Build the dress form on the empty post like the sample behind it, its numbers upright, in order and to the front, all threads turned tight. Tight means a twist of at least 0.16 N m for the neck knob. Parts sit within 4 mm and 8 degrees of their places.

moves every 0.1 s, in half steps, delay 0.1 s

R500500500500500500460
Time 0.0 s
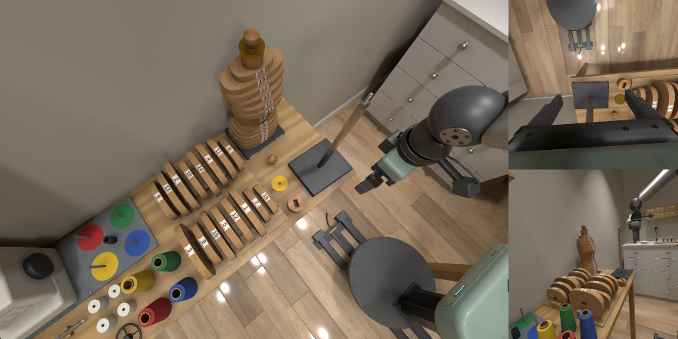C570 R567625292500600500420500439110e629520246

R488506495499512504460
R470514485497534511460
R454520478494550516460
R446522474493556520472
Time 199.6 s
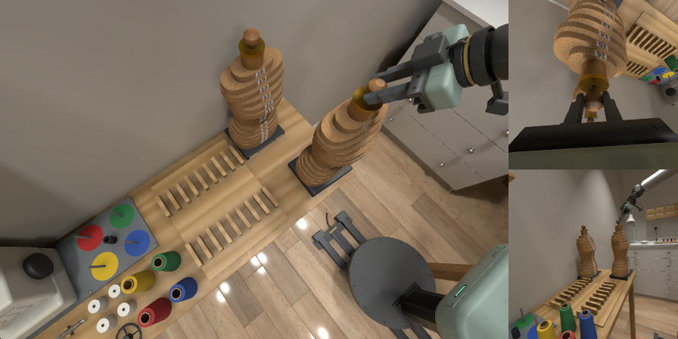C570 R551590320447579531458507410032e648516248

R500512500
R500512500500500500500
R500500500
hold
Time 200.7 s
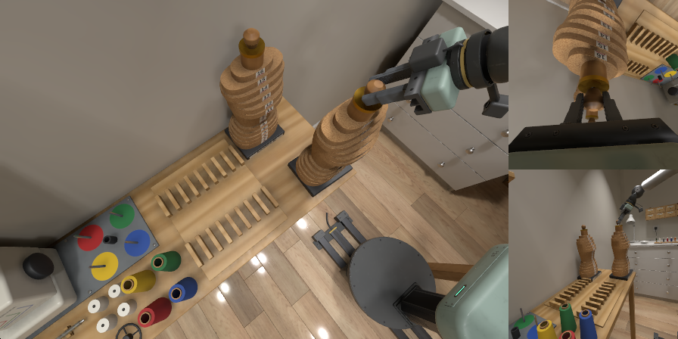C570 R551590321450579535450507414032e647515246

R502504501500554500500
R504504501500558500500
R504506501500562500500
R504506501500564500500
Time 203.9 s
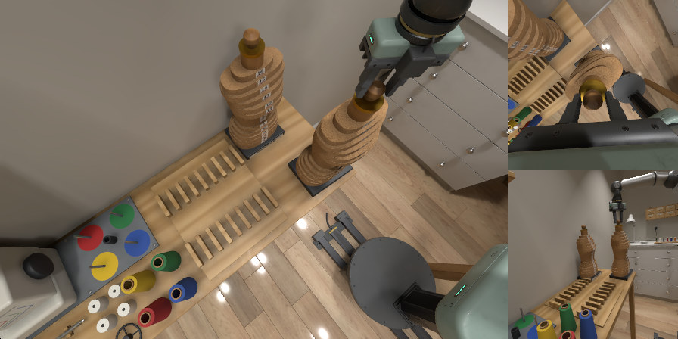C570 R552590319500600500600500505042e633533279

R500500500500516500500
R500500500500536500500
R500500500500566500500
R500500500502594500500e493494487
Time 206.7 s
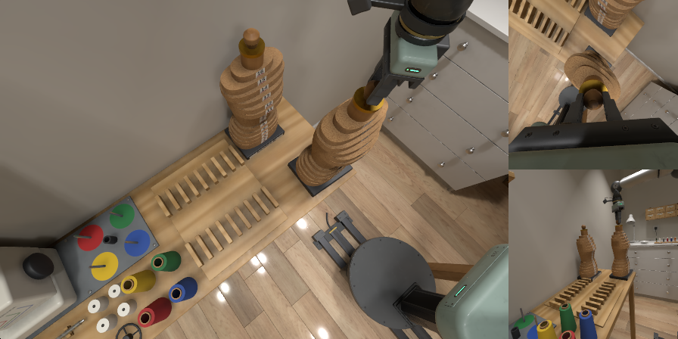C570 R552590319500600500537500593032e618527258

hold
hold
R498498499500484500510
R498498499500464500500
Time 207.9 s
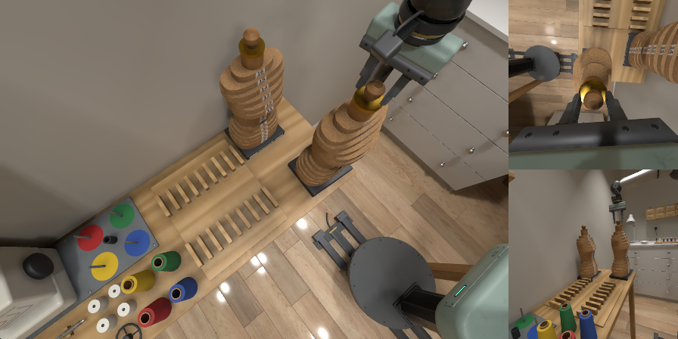C570 R552590319500600500415500553042e623528263

R500500500498394500500
R500502498498394500500
R500502500500394500500
R500500500500394500500
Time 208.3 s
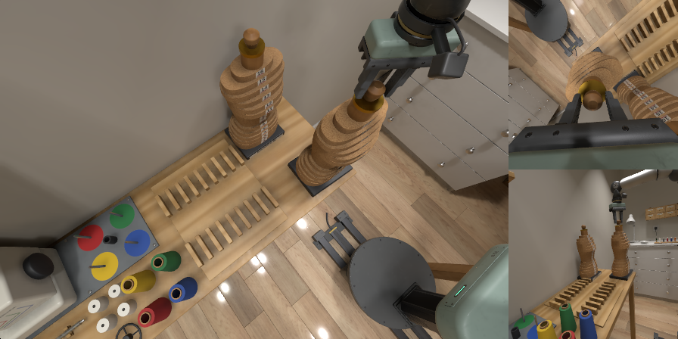C570 R552590319500600500403500474042e625528266

R500500500500396500500
R500500500500396500500
R502500500500394500500
R500500502500394500500
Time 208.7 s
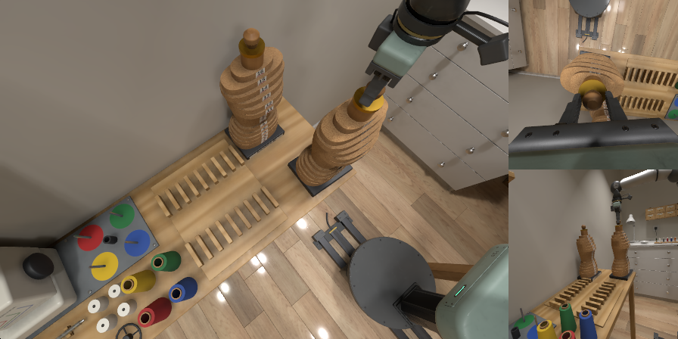C570 R552590319501600500462500408042e627529269

R500500500498394500500
R500500500498394500500e515506521
R500500500500396502500
R500500500500396502500
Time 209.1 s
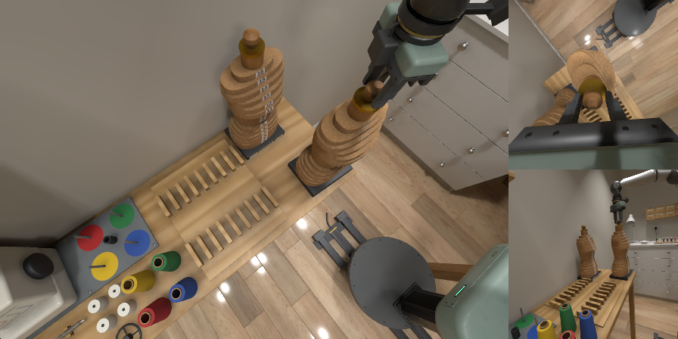C570 R552590319500600500541500409042e630530273

R500500500500394500500
R500500502500394500500
R500500500500396500500
R500500498500402500500
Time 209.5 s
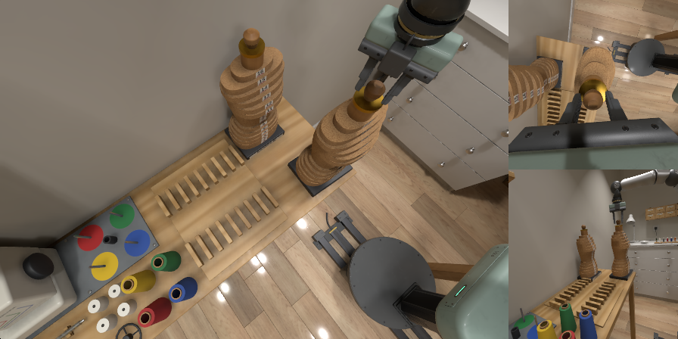C570 R552590320500600500591500458042e632531277

R500500500500440500500
R500500502500480500500
hold
hold
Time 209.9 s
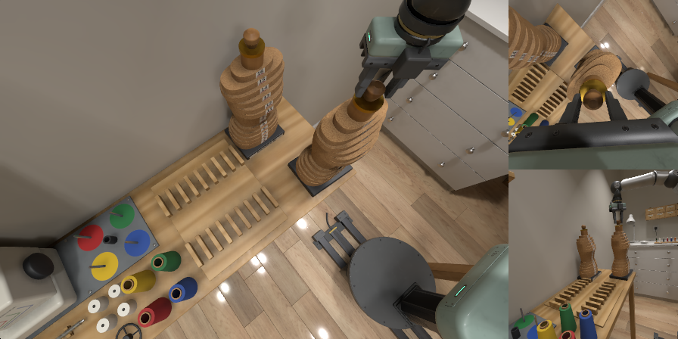C570 R552590319501600500600500494042e632532278

R500500500500516500484
R500500498500536500500
R500500498500568500500
R500500498500594500500e495494487
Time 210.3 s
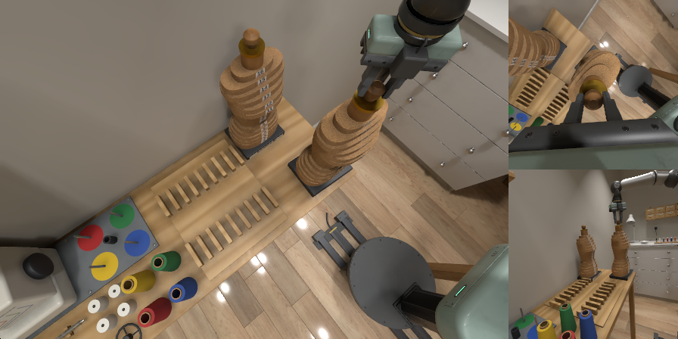C570 R552590319500600500597500474032e631531276

R500500498500606500492
R500500498500608500500
R500500498500608500500
R500500498500608500500
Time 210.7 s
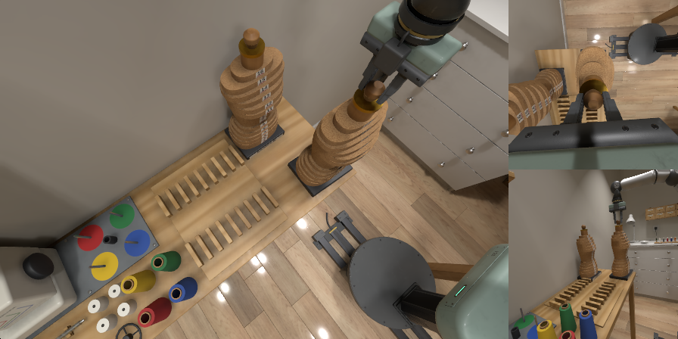C570 R552590320500600500548500412032e629530273

R500500498500608498500
R500500498500608498500
R500500498500608500500
R500500498500608500500
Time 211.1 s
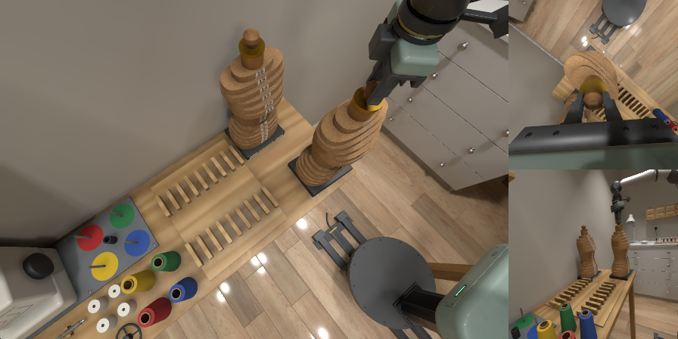C570 R552590320500600500467500406032e627529269

R500500498500608498500
R500500498500608500500
R500500498500608500500
R500500498500608500500e494500491
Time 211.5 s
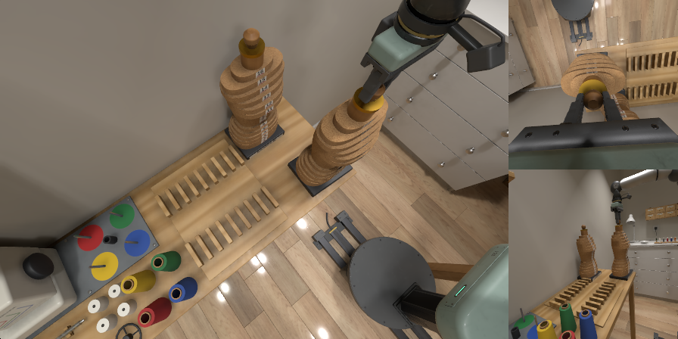C570 R552590320500600500404500471032e624528265

R500500498500608500500
R500500498500608498500
R500500498500608498500
R500500498500608500500
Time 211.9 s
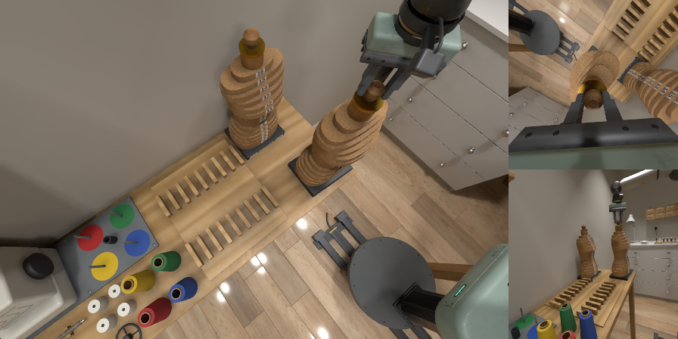C570 R552590320500600500409500542032e623528263

R500500498500608500500
R500500498500608498500
R500498498500608500500
R500498498500608500500
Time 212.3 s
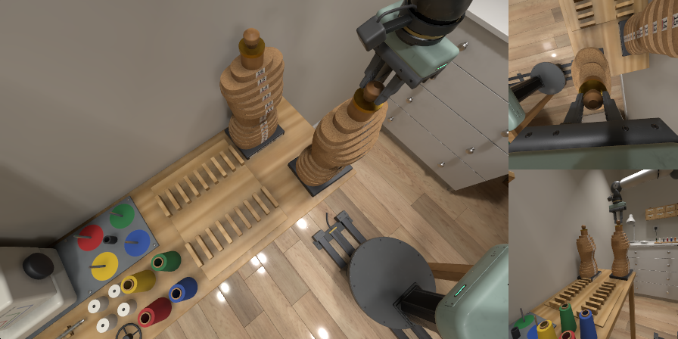C570 R552591320500600501481499598032e620527259

R500498498498608500500
R500498498500600500500
R500498498500562500500
hold
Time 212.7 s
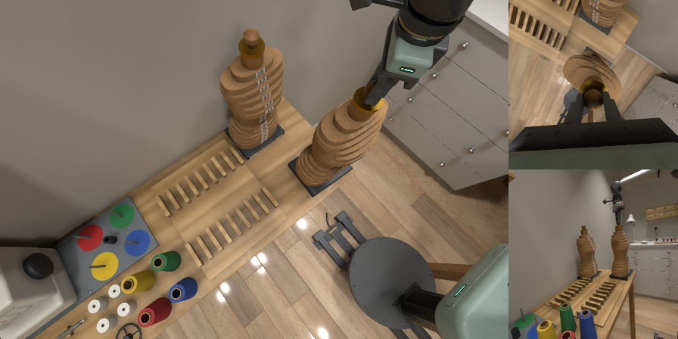C570 R552591320500600501544500590032e618528257

hold
hold
R500498498498484500510
R500498498498464500500
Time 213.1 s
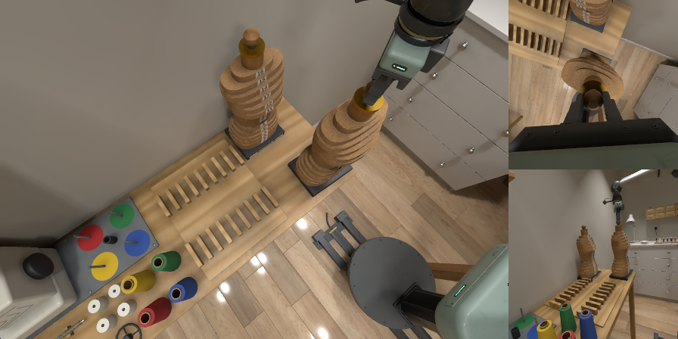C570 R552591320500600501547500589032e618528257

R500498498500432500500
R500500502500406500500
R500502502500394500500
R500502500500392500500e515500519
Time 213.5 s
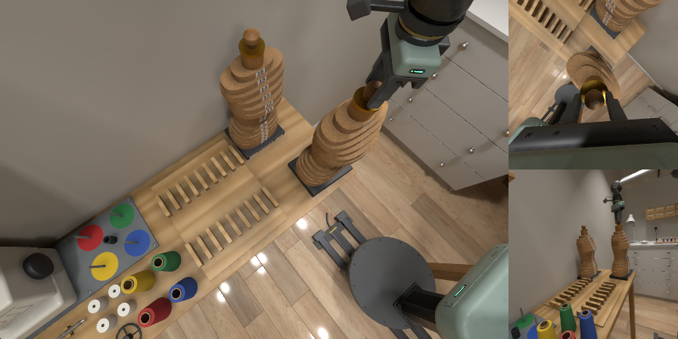C570 R552590319500600500491500600042e620528259

R500500500500392500500
R500500502500392500500
R500502500500392500500
R500500500498392500500
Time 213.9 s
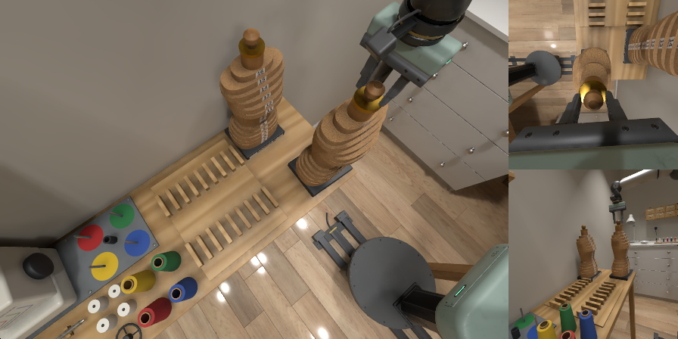C570 R552591319500600500420500560042e623528263

R500500500498392500500
R500500500500392500500
R500500500500394500500
R500500500500394500500
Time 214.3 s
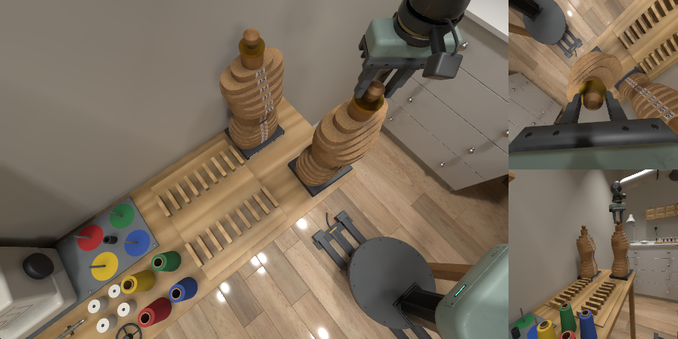C570 R552590319500600500402500481042e624528266

R500502500500392500500
R502500500500392500500
R500500500500392500500
R500500500498392500500
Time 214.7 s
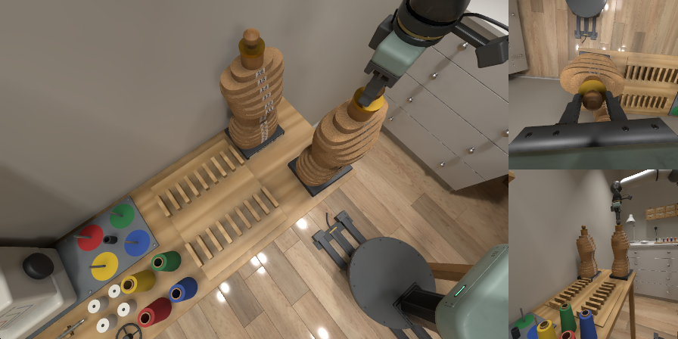C570 R552591319500600500457500410042e627529269

R500500500500392500500e515506521
R500500500500392500500
R500500500500392500500
R500500500500392502500
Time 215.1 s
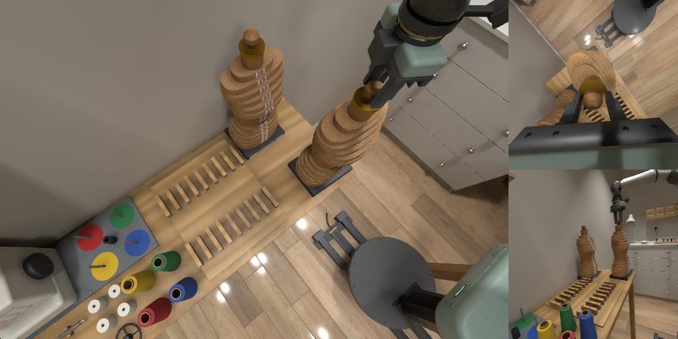C570 R552591319501600500539500408042e629530273

R500500500500394500500
R500500500500394500500
R498500500500392500500
R502500501500400500500
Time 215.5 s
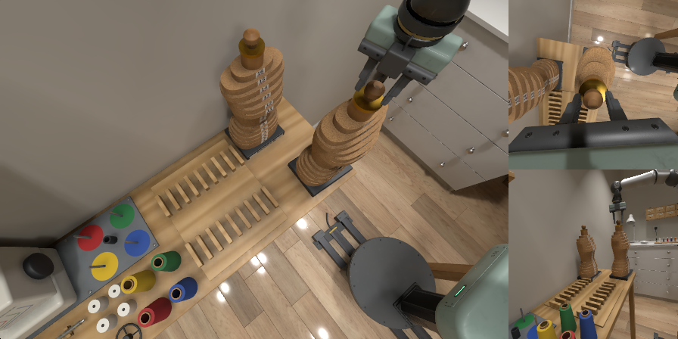C570 R552591319500600501594500467042e632532276

R500500500500438500500
hold
hold
hold
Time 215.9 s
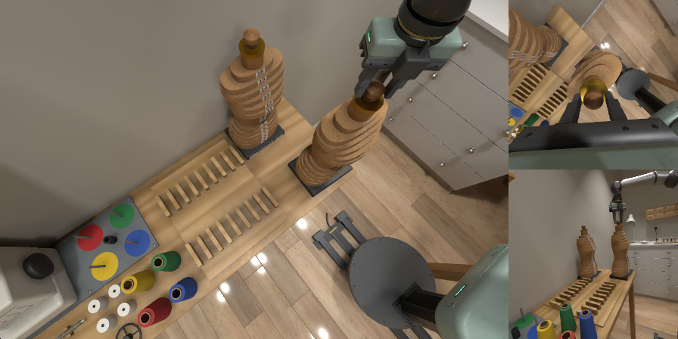C570 R552591319500600501600500493042e632532278

R500500500500516500484
R500500500500536500500
R500500500500566500500
R500500500500594500500
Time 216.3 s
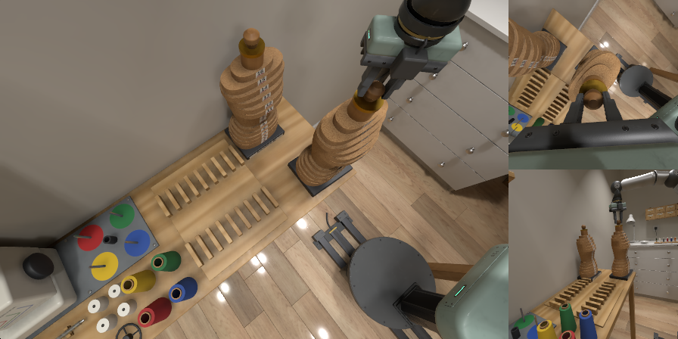C570 R552591319500600500594500465032e632531276

R500500500500606500492
R500500500500608500500
R500500500500608500500e493496489
R500500500500608500500
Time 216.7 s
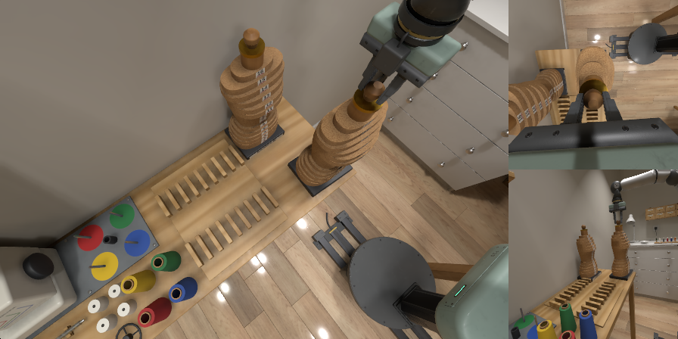C570 R552591319500600500547500412032e629530273

R502500500500608500500
R501500498500608500500
R501500498500608498500
R501500498500608498500
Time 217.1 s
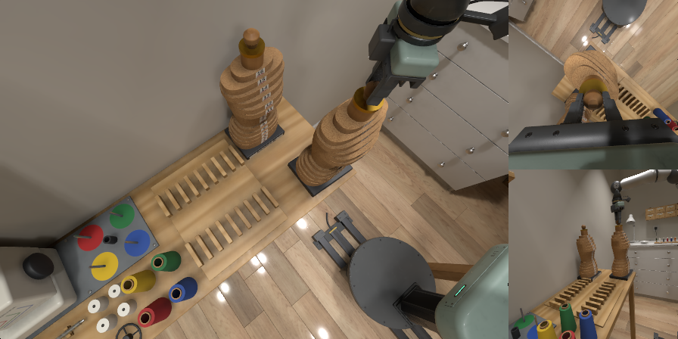C570 R552591320500600500457500410032e627529269

R501500498500608500500
R501500498500608500500
R500500498500608500500
R500500498500608500500
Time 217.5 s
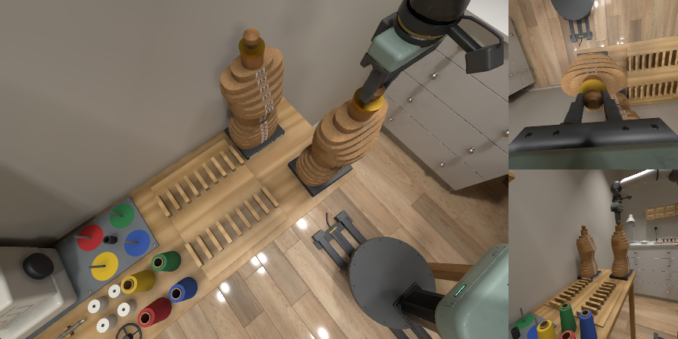C570 R552591320500600500407500462032e624528265

R500500498498608500500
R500500498498608500500
R499500496500606500500
R500500498500608500500
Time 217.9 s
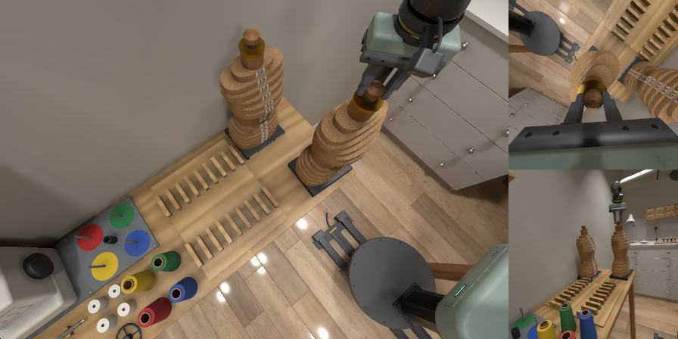C570 R552591320500600500410500543032e622528262

R500500498500608500500
R500500498500608500500e494500491
R500500498500608500500
R500500498500608500500
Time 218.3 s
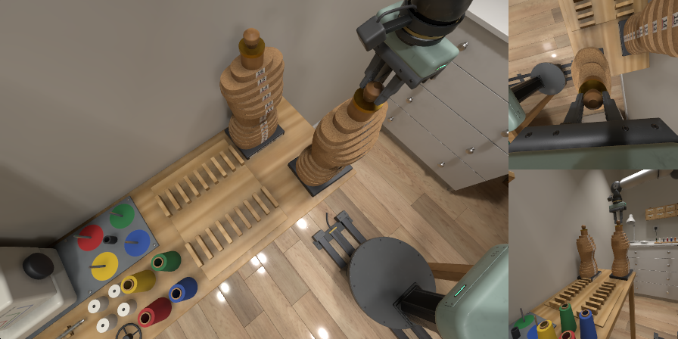C570 R552591320499600500481500598032e620528260

R498498499500608500500
R498498499500600500500
R498498499500562500500
hold
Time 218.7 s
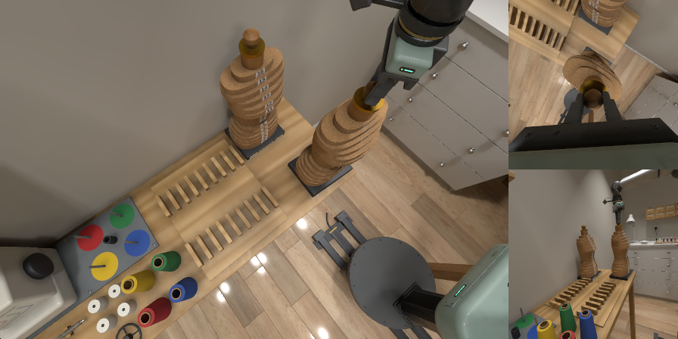C570 R552591320500600501545500589032e618528257

hold
hold
R498498499500484500510
R498498499500464500500
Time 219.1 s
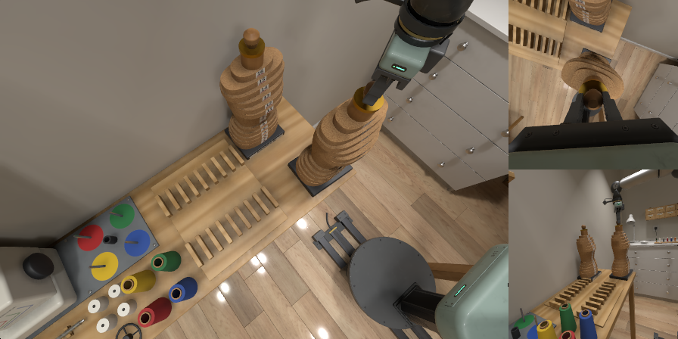C570 R552591319500600501545499589034e618528257

R498498499498432500500
R502500501500404500500
R502502501500394500500
R500500498500392500500
